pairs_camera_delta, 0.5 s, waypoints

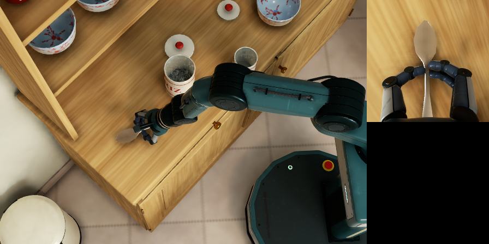R -126 22 1579, -57 24 79, -39 -92 0, 4, tips 0 -11 108, 10 8 109, -10 8 109. Camera 2408, 0 -33 -94

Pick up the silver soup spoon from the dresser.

position x=+28 y=+11 z=-4 rotation rx=+0.2 ry=+8.9 rz=+25.3 grip=-4 thumb thumb_x=+0 thumb_y=+7 thumb_z=-4 index index_x=+0 index_y=-6 index_z=-4 middle middle_x=+0 middle_y=-4 middle_z=-3
